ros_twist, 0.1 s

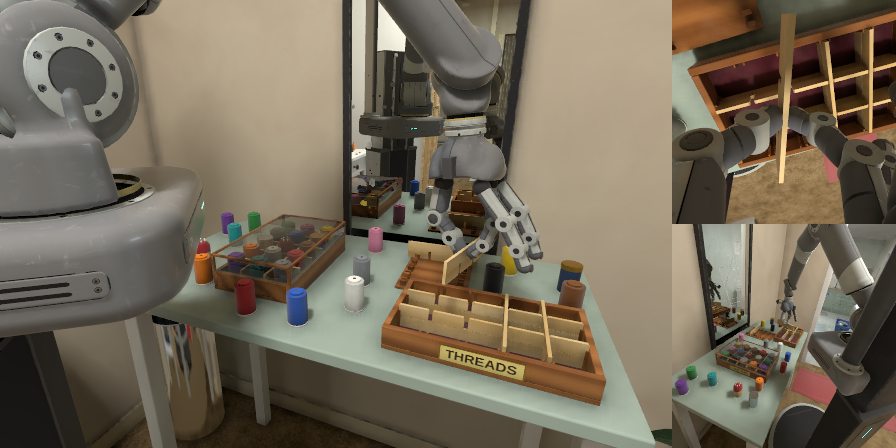R 568 115 141, 7 -9 -99, 57 -82 11, 0, tips 0 -12 175, 30 95 176, 0 10 177, -30 97 176. Base. Camera 222 -392 375, 23 92 -32, 97 -24 -1

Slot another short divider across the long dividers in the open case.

twist: {linear: {x: -0.024, y: -0.060, z: -0.006}, angular: {x: -0.01, y: 0.07, z: 0.67}}
gripper: {position: 0.000}
thumb: {thumb_x: 0.000, thumb_y: 0.000, thumb_z: 0.000}
index: {index_x: 0.000, index_y: 0.000, index_z: 0.000}
middle: {middle_x: 0.000, middle_y: 0.000, middle_z: 0.000}
ring: {ring_x: 0.000, ring_y: 0.000, ring_z: 0.000}
cmd_vel: {linear: {x: 0.000, y: 0.000}, angular: {z: 0.00}}
